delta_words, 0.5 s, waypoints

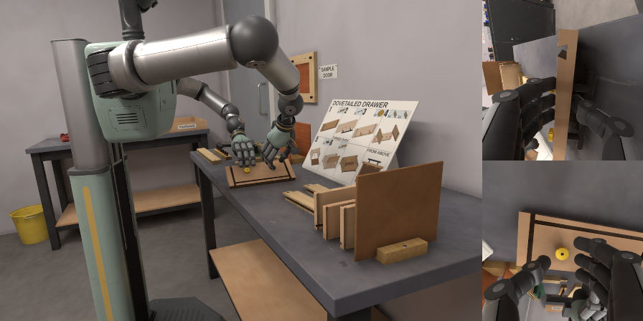R 103 258 1084, -18 85 50, -89 8 -45, 29, tips 0 -24 145, 23 22 147, 0 22 146, -23 23 146. L 0 283 1129, 15 55 -82, -10 84 54, 12, tips 0 16 145, 23 -14 146, 0 -14 146, -23 -14 146. Base. Camera 1141, -2 22 97, 100 7 0

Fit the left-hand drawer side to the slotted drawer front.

R right 37 up 22 near 151 tipnear 9 ccw 29 tipright 17 close 6t500503500i500497501m500498501r500498501 L right 11 up 36 near 38 tipaway 32 cw 2 tipleft 5 close 12t500480491i500511495m500510496r500512495 B500500500
